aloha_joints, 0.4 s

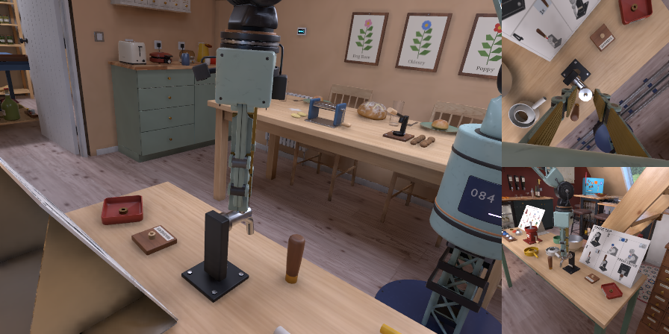R joints 21 46 90 0 45 -148, 830 -310 164, 0 0 -100, -80 -61 0, 45. Torso joints 156. Camera 1210 48 421, -69 -62 -37, -68 73 7
[0.369, 0.798, 1.564, -0.001, 0.783, -2.590, 0.26, 0.156]

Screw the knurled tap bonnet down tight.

[0.369, 0.797, 1.564, -0.002, 0.783, -2.608, 0.03, 0.156]
